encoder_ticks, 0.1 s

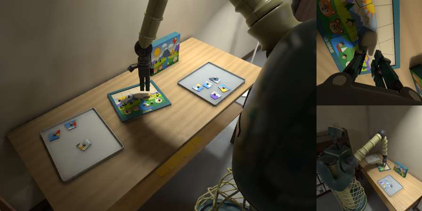R joints 128 26 -7 110 -33 -17 -7, 634 -450 72, 0 1 -100, 25 -97 -1, 23. Torso joints 704. Base. Camera 307 462 859, 19 -69 -69, -96 -27 0
3509,2346,1965,3296,1668,1851,1963,23,704,0,0,2048

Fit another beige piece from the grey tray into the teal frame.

3539,2353,1893,3346,1743,1892,2062,23,704,0,0,2048
